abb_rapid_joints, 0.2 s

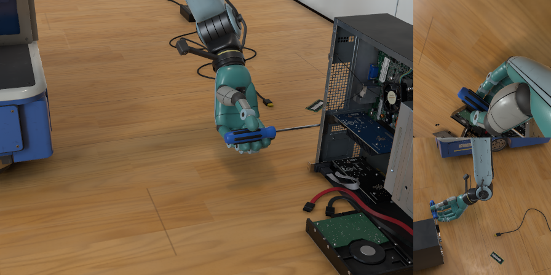R joints -93 107 27 16 -66 60 -41, 443 612 91, 100 4 -2, -1 -8 -100, 18, tips 18 38 148, 25 75 149, 4 74 149, -15 72 145, -33 70 130. Camera 1283 236 573, -83 29 -47, 32 95 3
MoveAbsJ [-93.2,106.6,27.2,16.5,-65.7,59.7,-40.9], vmax, fine, tool0;
g_MoveTo 18.4;
Set_thumb [17.7,38.3,148.0];
Set_index [25.3,75.1,149.4];
Set_middle [4.0,73.8,149.3];
Set_ring [-15.4,71.8,144.8];
Set_little [-32.6,70.2,129.9];

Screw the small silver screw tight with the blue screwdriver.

MoveAbsJ [-93.0,107.2,26.3,16.3,-65.5,59.9,-41.6], vmax, fine, tool0;
g_MoveTo 3.5;
Set_thumb [16.4,51.4,144.0];
Set_index [24.9,67.3,147.2];
Set_middle [4.5,69.6,147.6];
Set_ring [-15.2,70.3,144.4];
